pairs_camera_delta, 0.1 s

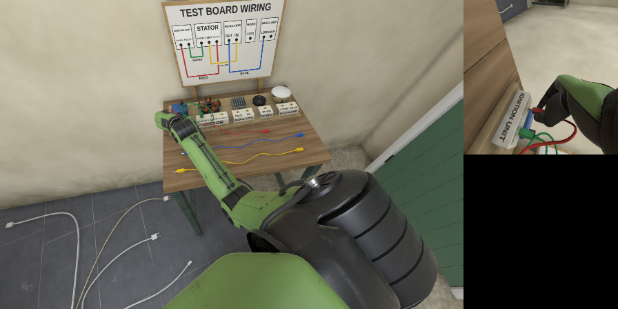R -243 -153 776, 5 -45 89, -100 -6 2, 0, tips 15 36 124, 16 57 125, 7 45 63, -10 43 56. Base. Camera 613, 0 -59 -81

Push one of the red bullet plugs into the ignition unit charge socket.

position x=+1 y=+2 z=+2 rotation rx=-0.1 ry=+0.0 rz=+0.0 grip=-1 thumb thumb_x=+4 thumb_y=+29 thumb_z=-13 index index_x=+6 index_y=-29 index_z=-14 middle middle_x=+0 middle_y=+0 middle_z=+0 ring ring_x=+0 ring_y=+0 ring_z=+0 | base forward=+0 left=+0 turn_left=+0.0
